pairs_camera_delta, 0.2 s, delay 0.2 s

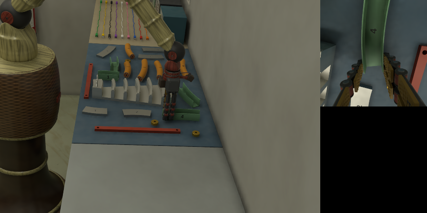R 28 23 1721, -10 84 53, 23 53 -81, 38. Base. Camera 935, 10 -85 -51

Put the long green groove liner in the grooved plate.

position x=+4 y=-31 z=-18 rotation rx=+0.0 ry=+0.0 rz=+0.0 grip=-10 | base forward=+0 left=+0 turn_left=+0.0
